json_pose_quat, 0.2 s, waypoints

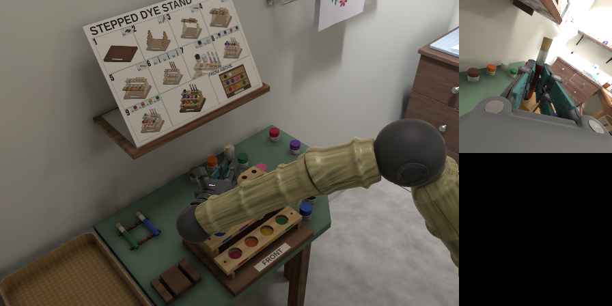R 777 -205 217, 17 -98 -12, -96 -19 18, 13. Base. Camera 315 522 976, 42 -65 -63, -86 -51 -4
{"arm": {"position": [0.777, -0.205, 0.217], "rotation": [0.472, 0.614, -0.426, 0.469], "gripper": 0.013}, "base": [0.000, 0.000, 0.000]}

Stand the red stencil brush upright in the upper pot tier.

{"arm": {"position": [0.780, -0.205, 0.211], "rotation": [0.470, 0.615, -0.424, 0.470], "gripper": 0.000}}
